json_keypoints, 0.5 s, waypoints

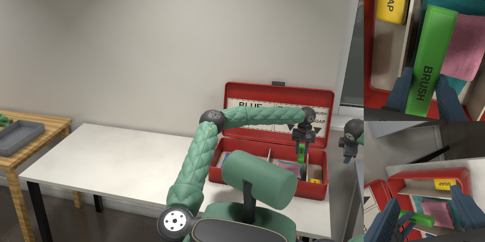R 701 -332 295, 54 0 -84, -84 -1 -54, 68. L 892 -149 160, 0 0 -100, -1 100 0, 31. Base. Camera -812 -110 1146, 84 30 -44, 33 -95 -3
{"right": {"points": [635.6, -331.8, 395.9, 737.6, -331.0, 319.0, 664.0, -332.3, 271.3]}, "left": {"points": [891.9, -148.7, 280.5, 891.5, -122.9, 160.5, 892.0, -174.4, 160.5]}, "base": [0.0, 0.0, 0.000]}

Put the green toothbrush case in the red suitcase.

{"right": {"points": [593.9, -352.4, 423.4, 707.0, -351.5, 366.8, 650.3, -352.3, 310.2]}, "left": {"points": [936.6, -233.1, 272.1, 936.8, -208.9, 152.1, 937.2, -257.6, 152.2]}, "base": [0.0, 0.1, 0.001]}
